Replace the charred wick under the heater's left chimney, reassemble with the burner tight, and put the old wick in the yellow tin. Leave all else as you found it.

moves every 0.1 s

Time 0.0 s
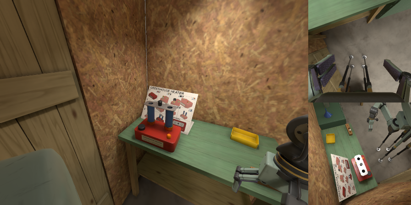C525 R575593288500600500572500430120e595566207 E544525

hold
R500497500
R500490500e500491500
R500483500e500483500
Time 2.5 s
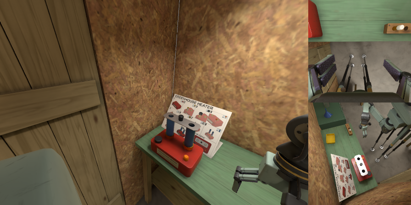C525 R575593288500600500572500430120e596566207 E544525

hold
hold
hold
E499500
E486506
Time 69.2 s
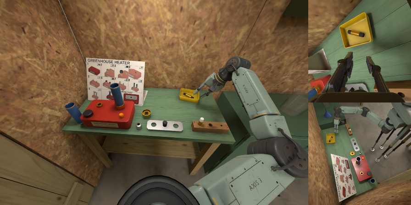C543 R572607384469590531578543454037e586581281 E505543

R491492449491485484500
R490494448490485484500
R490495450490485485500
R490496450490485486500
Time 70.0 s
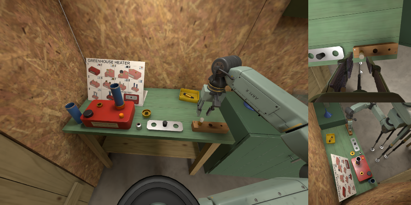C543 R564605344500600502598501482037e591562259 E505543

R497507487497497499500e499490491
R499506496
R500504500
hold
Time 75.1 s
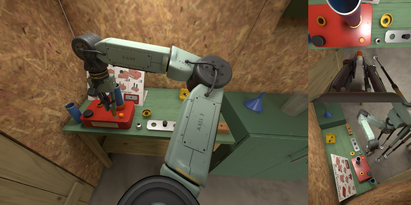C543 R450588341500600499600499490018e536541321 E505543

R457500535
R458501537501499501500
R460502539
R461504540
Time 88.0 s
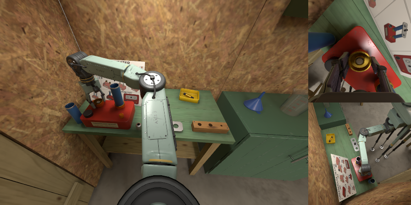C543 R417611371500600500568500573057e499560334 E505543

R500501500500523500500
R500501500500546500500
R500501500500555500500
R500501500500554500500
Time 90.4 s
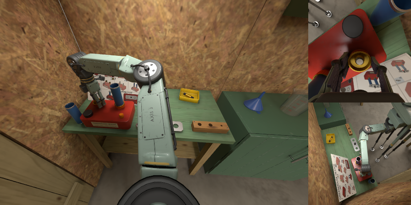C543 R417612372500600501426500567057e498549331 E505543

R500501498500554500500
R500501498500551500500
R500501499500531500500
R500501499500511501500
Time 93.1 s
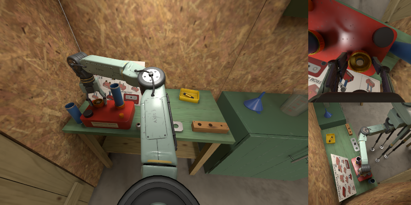C543 R417612372500600500409500459067e499556333 E505543

R500500500500444500500
R500500500500445500500
R500500500500446500500
R500501500500446500500
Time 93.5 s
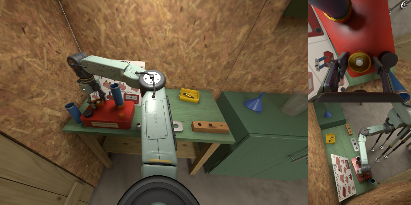C543 R417612372500600500469500405067e499559334 E505543

R500501500500445500500
R499500500500446500500
R500500500500446500500
R500500500500446500500
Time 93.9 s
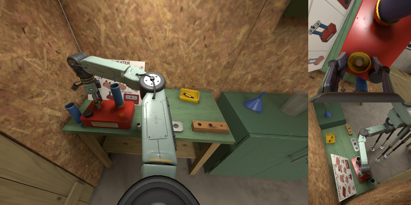C543 R417612372500600500549500413067e499561335 E505543

R500500500500445500500
R500500500500445500500
R500500500500446500500
R500500500500445500500
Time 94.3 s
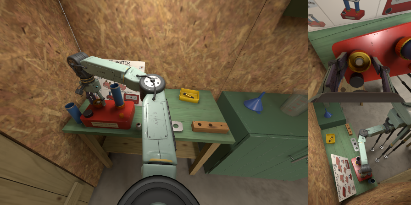C543 R417612372500600499597500477067e499563335 E505543

R500500499500444500500
R500500500500445500500
R500500500501445500500
R500500500501447500500
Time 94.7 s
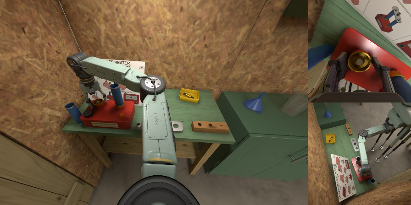C543 R417612371500600500582500557067e499564335 E505543

R500500500500464500500
R500500500500486500500
hold
R500500500500500500484
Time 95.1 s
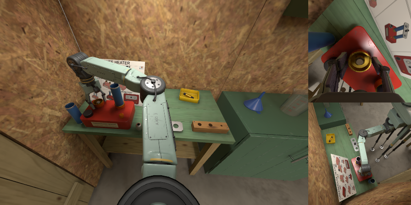C543 R417612371500600500567500574067e499565335 E505543

hold
hold
hold
hold
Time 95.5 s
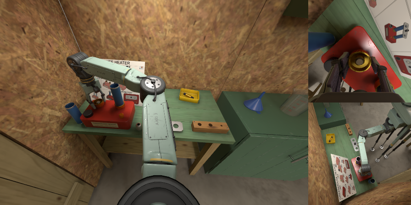C543 R417612372500600500568500574058e499565335 E505543

hold
R500500500500502500493
R500500500500519500504
R500500500500541500500
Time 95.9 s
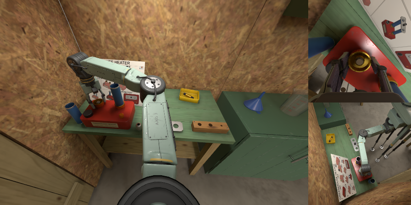C543 R417612372500600500581500559057e499565335 E505543

R500501500500552500500
R500501500500555500500
R500501500500555500500
R500501500500555500500
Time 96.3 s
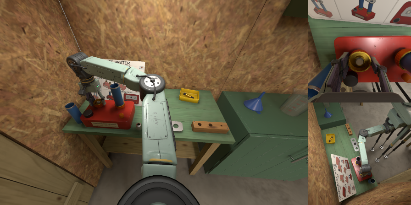C543 R417612371500600500598500480057e499563335 E505543

R500501500500555500500
R501501500500554500500
R501501500500555500500
R501501500500556500500
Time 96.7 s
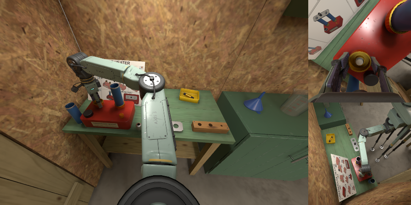C543 R417612372500600500551500414057e499561335 E505543

R501501500500556500500e501500500
R501501500500554500500
R502501500500554500500
R502501499500555500500
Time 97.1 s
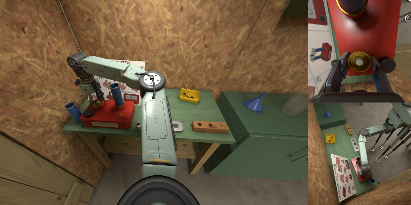C543 R417612372499600500471500404058e499560334 E505543

R501501499500555500500
R501501499500554499500
R501501499500556499500
R501501499500554500500
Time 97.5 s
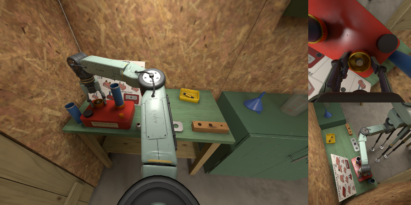C543 R417612372499600501410500457057e500557334 E505543

R501501499500555500500
R501501499499554500500
R501501499499555500500
R501501499499554500500
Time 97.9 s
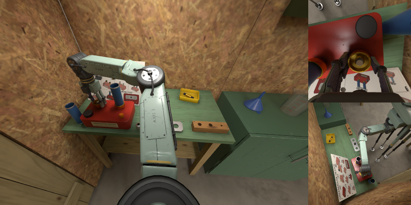C543 R417612372500600500407500537057e499554333 E505543

R501501499500556500500
R501501499500555500500
R501501499500555500500
R501501499500553500500
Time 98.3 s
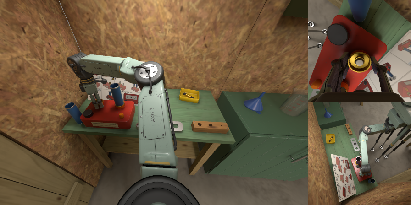C543 R417612372500600501465499594057e498550332 E505543

R501500499500536500500
R501500499500513500500
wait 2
R500500500500500500500
hold
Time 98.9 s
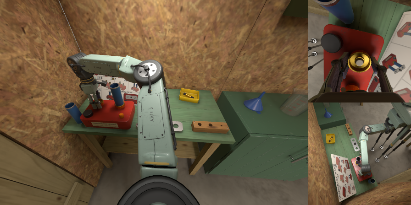C543 R417612372500600500487499599057e498549331 E505543

hold
hold
R500500500500500500514
R500500500500500500510
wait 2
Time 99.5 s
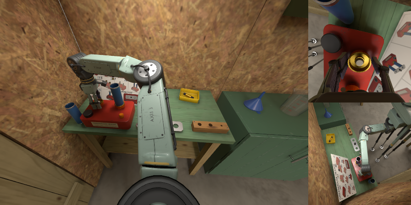C543 R417612372500600500487499599068e498549331 E505543

R500500500500494500500
R501500499500474500500
R501501499500455500500
R500501500500448500500
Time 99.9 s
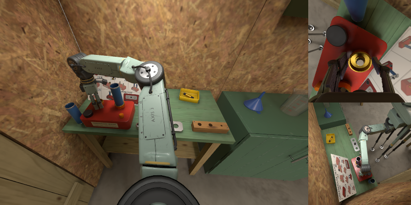C543 R417612372500600500452499588068e499550332 E505543

R499500500500445500500
R500500500500445499500
R500500500500445500500
R500500500500445500500
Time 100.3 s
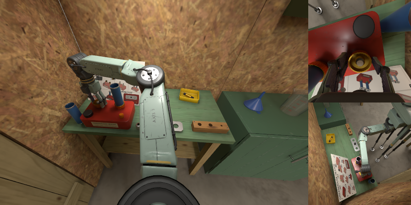C543 R417612372500600500403500524068e499554333 E505543

R500500500500445500500
R500500500500445500500
R500501500500446500500
R500500500500445500500
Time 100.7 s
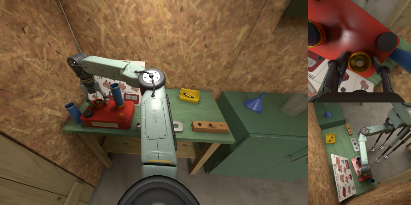C543 R417612372500600500417500445068e499557334 E505543

R500500500500445500500
R500500500500445500500
R500500500500445500500
R500500500500446500500
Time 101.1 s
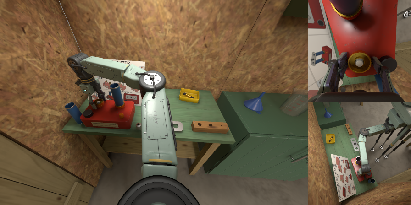C543 R417612372500600500485500401068e499560334 E505543

R500500500500445500500
R500501500500446500500
R500500500500445500500
R500500500500445500500
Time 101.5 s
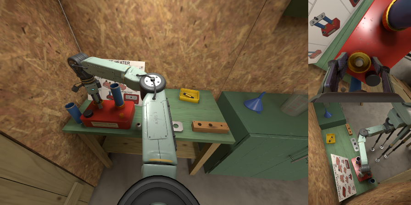C543 R417612372500600500563500422068e499562335 E505543

R500500500500446500500
R500500500500445500500
R500500500500445500500
R500500500500444500500
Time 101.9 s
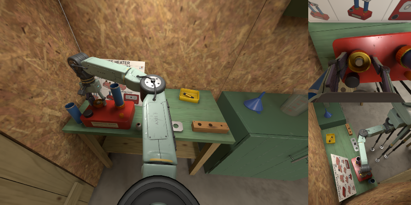C543 R417612372500600500600500494068e499564335 E505543

R500500500500445500500
R500500500501445500500
R500500500501451500500
R500500500500471500500
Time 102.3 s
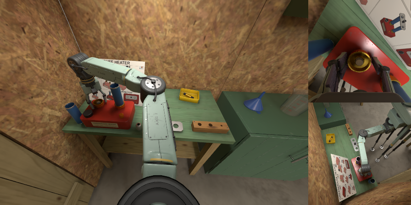C543 R417612372500600500574500567068e499565335 E505543

R499500500500490500500
hold
R500500500500500500483
hold
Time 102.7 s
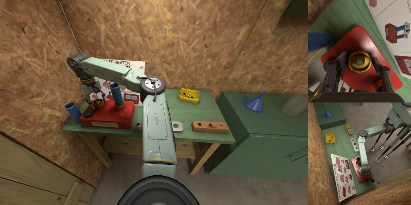C543 R417612372500600500568500574067e499565335 E505543

hold
hold
hold
hold
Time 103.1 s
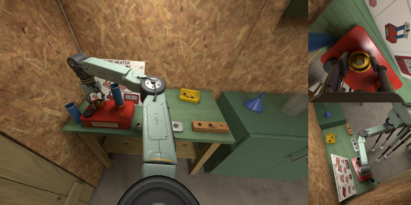C543 R417612372500600500568500574057e499565335 E505543

R500500499500505500500
R500500499500525500504
R500500500500545500500
R500500500500553500500
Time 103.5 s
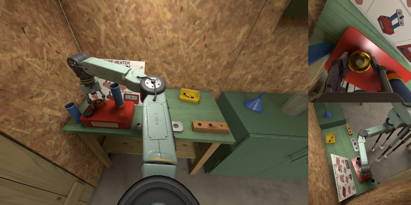C543 R417612372500600500589500545057e499564335 E505543

R500500500500554500500
R500500500500554500500
R500500500500554500500
R501500500500555500500
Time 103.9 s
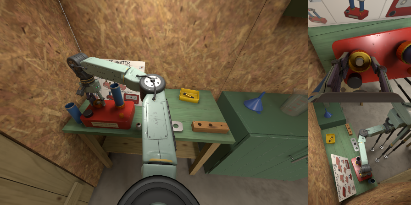C543 R417613372500600500594500465057e499563335 E505543

R501500500500555500500
R501500500500555500500e501500500
R501500500500555500500
R501500500500554500500
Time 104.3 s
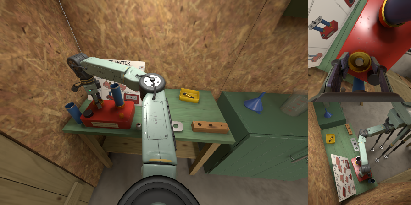C543 R417613371500600500538500408057e499562335 E505543

R501501500500555500500
R501501500500555500500
R501501499500555500500
R502501499500555500500
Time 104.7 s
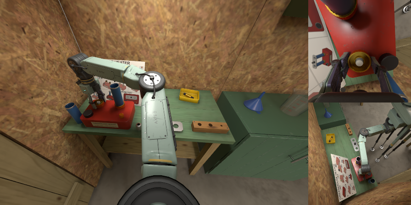C543 R417613372499600500458500409057e499560334 E505543

R502501499500555500500
R501501499499554499500
R501501499499554499500
R501501499500554500500
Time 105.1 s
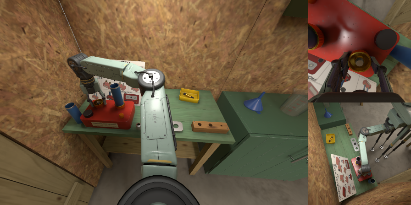C543 R417613372500600500405500469057e499557334 E505543

R501501499500555500500
R501501499499555500500
R501500499499552500500
R501500499500544500500
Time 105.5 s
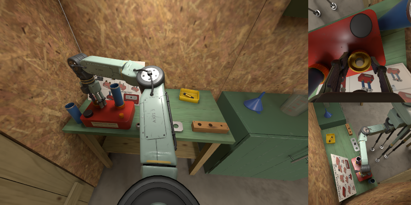C543 R417613372500600500412500548057e499554333 E505543

R501500498500534500500
R501500499500526500500
R500500499500522500500
R500500499500520500500
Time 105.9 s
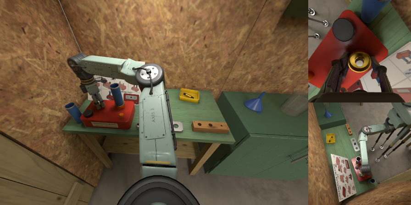C543 R417613372500600501440500580057e499552332 E505543

R501500499500517500500
R501500499500511500500
R500500498499507500500
R499500498499505500500
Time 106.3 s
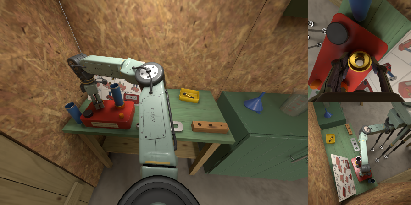C543 R417613372500600501455500589057e499551332 E505543

R499500499500505500500
R499500499500506500500
R500500499500505500500
hold
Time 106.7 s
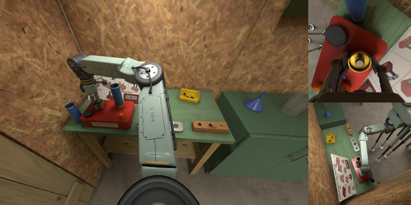C543 R417613372500600501461500592058e499551332 E505543

R500500499500502500500
hold
hold
R501500499500501500514
R501500499500501500509
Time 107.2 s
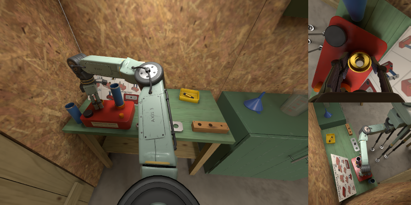C543 R417613371500600501462500592059e499551332 E505543

hold
hold
hold
hold
R500490500
